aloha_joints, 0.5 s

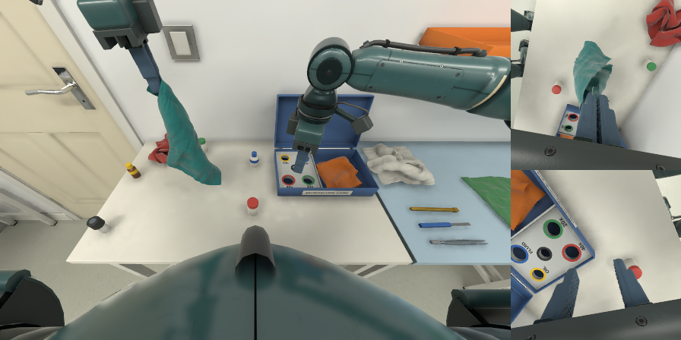R joints 100 36 -90 110 100 -92 4, 407 -110 192, -1 2 -100, -94 35 1, 44. L joints 125 42 -95 95 116 -101 -26, 442 184 357, 7 -4 -100, 99 16 6, 2. Torso joints 343. Base. Head 0 48. Camera 108 0 489, 67 0 -74, 0 -100 0
[2.176, 0.726, -1.661, 1.653, 2.023, -1.769, -0.447, 0.02, 1.747, 0.635, -1.577, 1.925, 1.750, -1.599, 0.076, 0.40, 0.343, 0.000, 0.000, 0.000, 0.000, 0.838]

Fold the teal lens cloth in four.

[2.237, 0.715, -1.666, 1.626, 2.098, -1.876, -0.606, 0.01, 1.747, 0.635, -1.578, 1.926, 1.749, -1.599, 0.076, 0.40, 0.343, 0.000, 0.000, 0.000, -0.002, 0.836]
